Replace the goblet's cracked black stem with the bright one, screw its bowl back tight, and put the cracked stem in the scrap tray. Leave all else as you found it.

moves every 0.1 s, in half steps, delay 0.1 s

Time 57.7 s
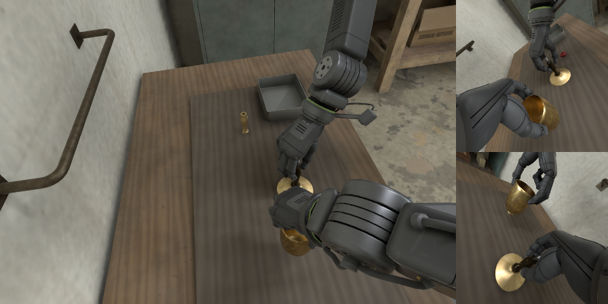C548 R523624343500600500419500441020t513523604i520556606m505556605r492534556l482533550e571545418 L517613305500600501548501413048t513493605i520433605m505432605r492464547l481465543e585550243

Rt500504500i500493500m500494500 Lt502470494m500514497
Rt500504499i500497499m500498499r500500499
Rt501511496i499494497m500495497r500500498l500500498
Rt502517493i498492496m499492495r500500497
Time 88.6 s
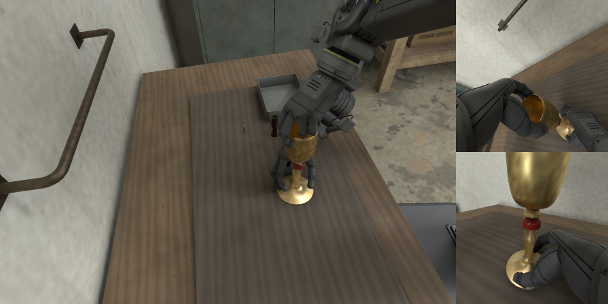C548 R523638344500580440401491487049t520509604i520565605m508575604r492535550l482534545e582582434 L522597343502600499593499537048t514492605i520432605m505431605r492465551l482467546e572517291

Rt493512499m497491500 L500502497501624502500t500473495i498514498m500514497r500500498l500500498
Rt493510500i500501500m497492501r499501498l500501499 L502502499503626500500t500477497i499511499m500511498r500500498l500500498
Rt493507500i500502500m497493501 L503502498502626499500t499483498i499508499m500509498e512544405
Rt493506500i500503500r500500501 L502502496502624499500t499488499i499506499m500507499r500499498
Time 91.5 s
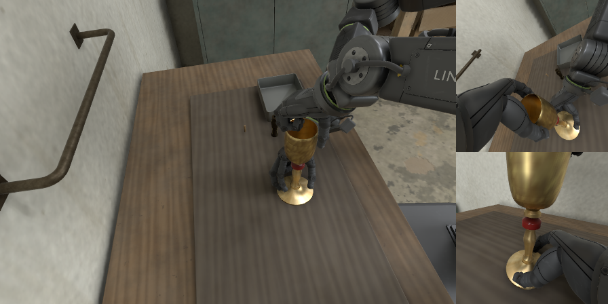C548 R523639344500580440401491487048t521509604i520565605m508575604r492535550l482534545e582582434 L524597343501600498575498434061t513498605i520424605m505424605r492466553l482467547e574527266

Rt493508500i500501500m497492501 L494498499501364504500
Rt492506500i500502500m497493501 L496498501500362503500l500500501e478480606
Rt492505500i500503500m497494501r500500501l500499501 L497500500498362501500r500500501e486466629
Rt492505500r500499502l500499502 L499502498497364500500e501454648
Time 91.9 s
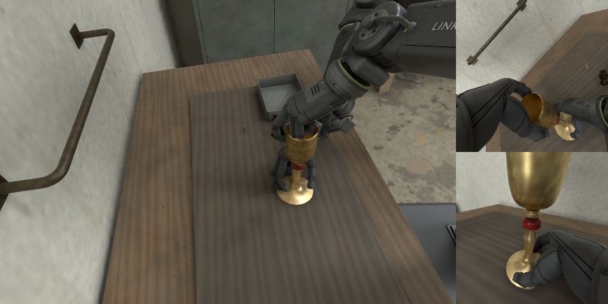C548 R523638344500580441401491487049t521509604i520565605m508575604r492536548l482535543e582582434 L523597343500600501598500519061t513498605i520424605m505424605r492466555l482467550e570523284

Rt492506500i500501500m497494501 L502500499497366500500t500491500i500504500m500504499r499500500l500500499e510464651
Rt493510499i500498500m497492500 L502498499498378501500t500497500i500503500m500503500l500499500e516478639
Rt493513499i500496500m497490500r500501499l501500499 L501498502498408501500t500496500i500504500m500505500l500499500e516490606
Rt493514499r500501498 L501498502500446500500t500496500i500501500m500502500e511494567
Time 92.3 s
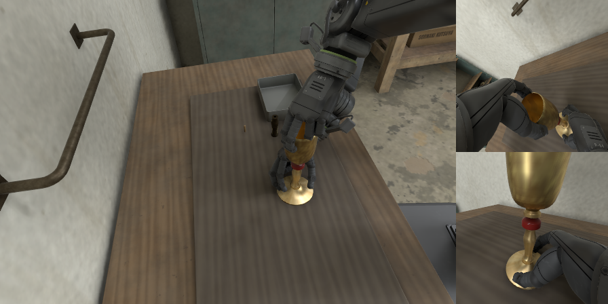C548 R523639344500580440401491487049t521509604i520566605m508575604r492535550l482534545e582582434 L523597343500600500563500578054t513493605i520426605m505426605r491466555l482467550e572518303

Rt493512499i500499500m497491500l500501498 L500500500499490498500t501483498i500508500m500508499r500500498l500500498e502500516
Rt492509500i500501500m497492501 L500502497499532498500t502472495i499514499m500513498
Rt492506500i500503500m497493501 L500502497499574498500t503471494i499515499m500515497r501500497e498488436
Rt492505500i500503500m497494501r500500501l500500501 L499502498502606499500t502470493i499517498m500517497l501500498e497490404
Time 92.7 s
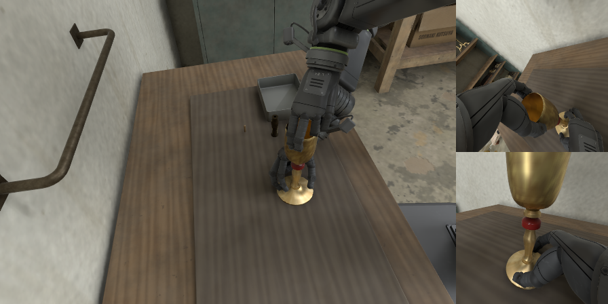C548 R523639344500580440401491487048t521509605i520564605m508575604r492536548l482535543e582582434 L523597343500600499554501584048t513490604i520428605m505429605r491466553l482467548e573517307

Rt492504500i500503500r500499502l501499502 L500502500502626499500t502471493m500516497r500500498e490514369
Rt492505500i500501500l501499503 L500502500502634499500t502474494i499515498m500514497r500500498l501499498
Rt492508500i500499500m497492501l501499501 L500502500502634499500t502478496i499512499m500512498r500500498l500500498
Rt493512499i500497500m497491500r500500499 L501502502502634499500t502484498i499509500m500509499r500500498l500500498e510538376
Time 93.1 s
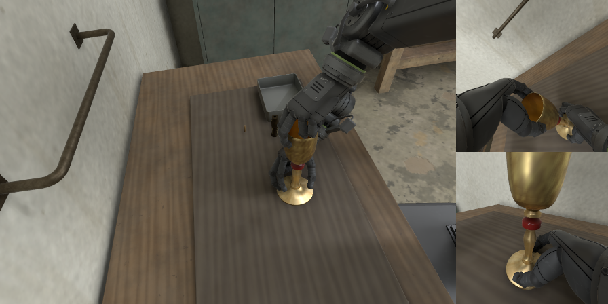C548 R523638344500580441401491487050t521509605i520567605m508575604r492535550l482534545e582582434 L523597343500600499597500523048t512490604i520429605m505429605r492466551l483466546e573519284

Rt493516498i500495500m497489500l500501498 L501502502502634499500t502489499i499507500m500507499r500500498l500500498
Rr500501498 L501502502502634499500t502492500i500505500m501505500r500499498
Rt493514499i500499500m497490501 L500502500502626499500t503493500l500499499
Rt492509500i500502500m497492501 L498502501503618500500t503488499i500508500m501508499e495576448
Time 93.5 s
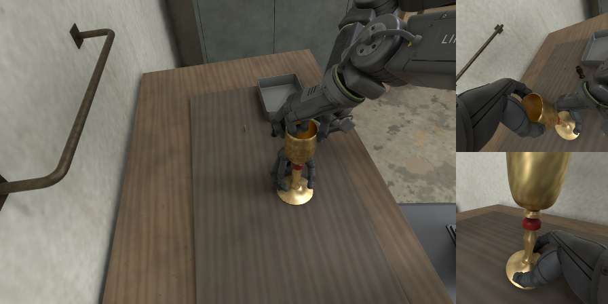C548 R523638344500580441401491487047t521509605i520562605m508575604r492535548l482535544e582582434 L523597343500600499583499444050t511491605i519428606m504428605r492466548l482466544e574526267

Rt492507500i500504500m497493501 L498502501502618499500t504480497i499511499m501512498r499499500
Rt492505500i500504500m497494501r499500501l500500501 L500502500502622499500t505470493i499516498m500516496
Rt492504500i500503500m497495501r500499502l500499502 L501502502502628496500t505468492r500499499
Rr500499503 L504502502503630498500t503472494i499513498m500513497r500499499l500500499
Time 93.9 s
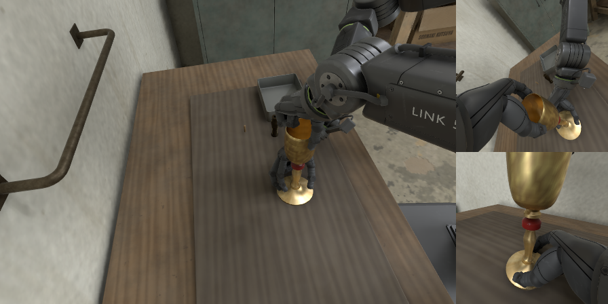C548 R523638344500580441401491487049t521509605i520566605m508575604r492536548l482535544e582582434 L523597343499600498534498406048t512491605i519430605m505430605r491465548l482465544e572539263

Rt492509499i500498500m497492500 L505502504503608498500t501488499i500506500m501506499e468548567
Rt493514498i500496499m497490500r500500499 L505500504502576499500t499500500i500501500m501501500r500501501l500500501
Rt493517498i499495500m497489500l500501499 L504500502500530497500i500499500m501500500r500501501l500500501
Rt493515499i500497500m497490501l500501498 L503500500499490498500i499500500
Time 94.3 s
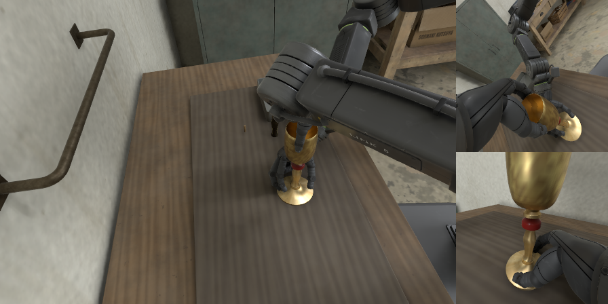C548 R523638344500580441401491487048t521509604i520564605m508575604r492535550l482534545e582582434 L523597343499600500466500406051t511494605i520430605m505430605r492465548l482465544e567550273

Rt493511499i500501500m497491500r500501498 L502502499499446498500t501498500i500499500m500499500
Rt492508499i500503500m497492500 L500502500499408498500t501499500i500497500m500497500e526462442
Rt492506500i500504501m497493501 L500502500500384500500t502504500i500494500m500493500r500500502l500500501
Rt492505500i500503500m497494501r500500501l501499501 L500500500500376500500t503504500i500495500m500494500l501501503
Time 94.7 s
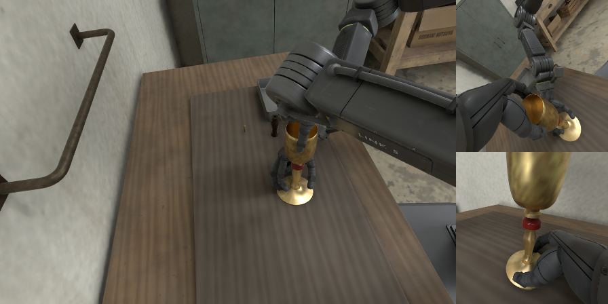C548 R523639344500580441401490487048t521509604i519565605m508575604r492536548l482535544e582582434 L523598343500600499500499400054t510495604i519428605m505428605r492465548l481465544e571544265

Rt492504500i500502500m497495501r500499502l501499502 L501498502503378500500m500497500r500501505l500501503e526394495
Rr500499503 L503498500503384500500t501501500l501501504e519398521
Rt492507500i500499500m497493501 L503500500503388500500i501500500r500501504e509428531
Rt493511500i500497500m497491501r499500500 L500500500503382500500t500499500r500500502l501501502
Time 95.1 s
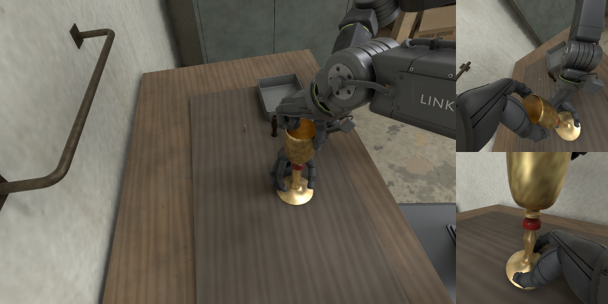C548 R523639344500580440401490487049t521509604i520567605m508575604r492535550l482534545e582582434 L523598343500600499567499426062t513498604i519424605m505424605r492466553l482467548e574528266

Rt493513499i500496500m497490500r500501498l500501499 L496500498501372502500r500500502l500500501
Rt493512499i500498500l500500498 L494498499500366503500r500500501l500500501e478480583
Rt492510499m497491500r500501498l500500498 L496498501500364503500e478476606
Rt492507500i500502500m497493501l500500499 L497500500500362503500e484474623
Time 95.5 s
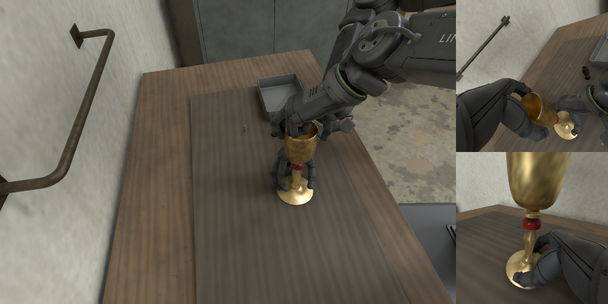C548 R523638344500580441401490487047t521509605i520564605m508575604r492535549l482534544e582582434 L523598343501600500599499484061t513498604i520424605m505424605r492466555l482467550e572525274

Rt492506500i500503500 L499500498498362501500t500498500i500502500m500503500e493474635
Rt492505500i500503500m497494501r500499501l500500501 L502500499497366500500t500492500i499503500m500504500e505472648
Rt492504500r500499502l500500502 L502500499497374500500t500497500i500501500m500502500e514476643
Rt492506500m497493501 L501498502498402501500t500498500i500501500m500501500e518486615
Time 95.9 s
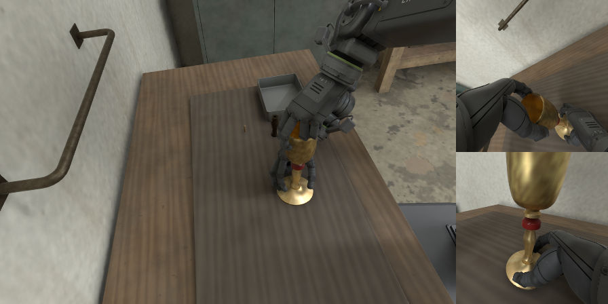C548 R523638344500580440401490487049t521509605i520566605m508575604r492536548l482534544e582582434 L523598343500600501579500562057t513495604i520426605m505426605r492466555l482467550e571520296

Rt492510499i500498500m497492500 L501498502500436500500t500491500i500505500m500505500r500500499l500500499e514494577
Rt493512499i500497500m497491500r500501499l500500499 L500500500499482498500t501480498i499510500m500510499r500500497l500500498e504500525
Rt493513499i500497500m497490500r500501498 L500500497499522498500t502471494i499515498m500515497e495500481
Rt492511499m497491500l500501498 L500502497499568498500t502471494i499515499m500515497l501500498
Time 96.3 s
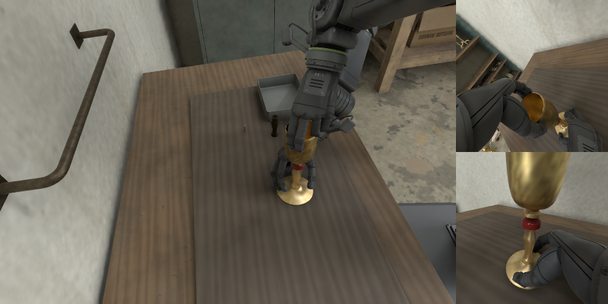C548 R523639344500580440401490487048t521509604i520565605m508575604r492535550l482534545e582582434 L523597343499600500544500590050t513491605i520428606m505428605r492466554l482467549e573518311

Rt492509500i500501500m497492501r500501498 L500502497500602500500t502470493i499517498m500517496r500500498l501499498e498486413
Rt492506500i500502500m497493501r500500499 L502502499502624499500t501471493i499516498m500516497r500500498e493508376
Rt492505500i500503500m497494501r500499501l501499501 L500500500502632499500t501475495i499513499m500513498r500500498l500500498e494524361
Rt492503500r500499502l501499502 L500500500502634499500t500480496i499511499m500511498r500500498l500500498
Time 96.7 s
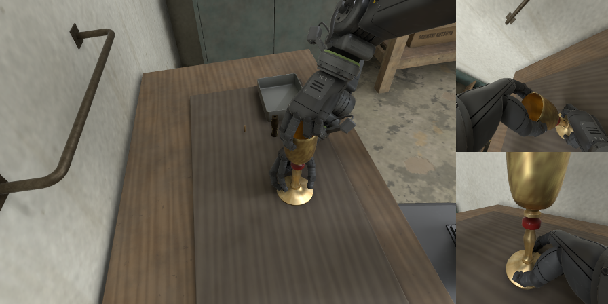C548 R523639344500580440401490487048t521510605i520565605m508575604r492536547l481535543e582582434 L523597343500600499583500555048t513490605i521429605m505429605r492466552l483466546e573516297

Rt492504500r500499503l501499503 L500502500500636500500t500486498i499508500m500509499r500500498e509534374
Rt492508500i500499500m497493501 L501502502500636500500t501489499i499506500m500507499r500500498l500500498
Rt492511499i500497500m497491501r499500500l500500499 L503502500502634499500t502492500i499505500m501505500r500499498l500499498
Rt493514498i500496499m497490500r500501498 L500502500502626499500t502493500i499504500l500499499e508550428
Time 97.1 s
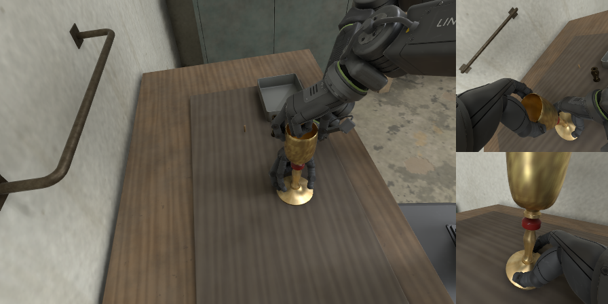C548 R523638344500580441401491487049t521509605i520566605m508575604r492535551l482534546e582582434 L523597343500600499594499466049t511490604i520429605m504428605r492466549l482466544e574523271

L498500501503618500500t503488499i499507500m501508499
Rt492512499i500499500m497491500r500501498l500501498 L498500501502618499500t504480497i499511499m500512498r499498500
Rt492509500i500502501m497492501l500501499 L498500501502622499500t504470493i499515498m500516496
Rt492506500i500504501m497493501 L500500500502628499500t504468492r500499499
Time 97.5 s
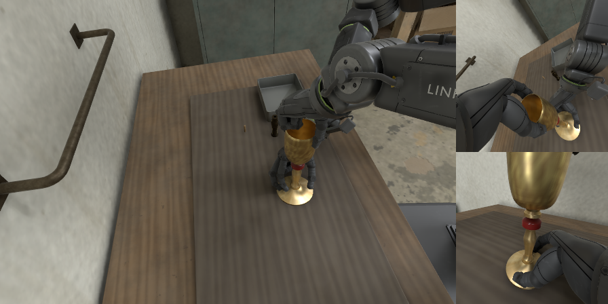C548 R523639344500580441401490487047t521509604i520563605m508575604r492536548l482535543e582582434 L523597343500600498546498411049t512491605i519430605m505430605r492465548l482465543e573538264

Rt492504500m497494501r500499501l500499502 L501500502503630500500
Ri500503500m497495501r500499503 L501500502503614500500t501484498i500507500m500507499e469554564
Rt492504500r500499503l501499503 L502500503503584500500t499501500i500501500m500500501r500500501
Rt492507500i500499500m497494501 L502500503502550499500t499501500i500499500m500499500
